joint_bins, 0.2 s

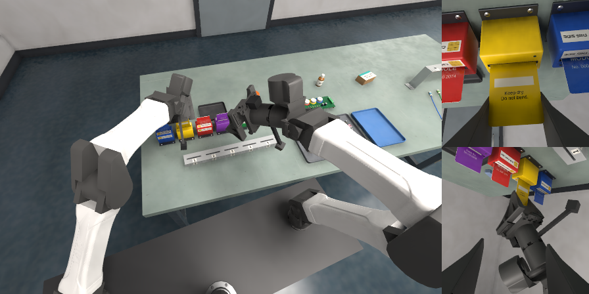R joints 8 -32 136 16 67 -17, 365 -201 1031, 74 50 -45, -59 80 -8, 70. L joints 41 53 51 37 112 26, 549 -57 903, 69 -9 -72, 11 99 -1, 53. Camera 19 -24 1493, 50 -19 -84, -35 -94 0

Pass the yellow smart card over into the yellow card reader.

128 128 128 128 128 128 239 128 132 125 130 127 128 169
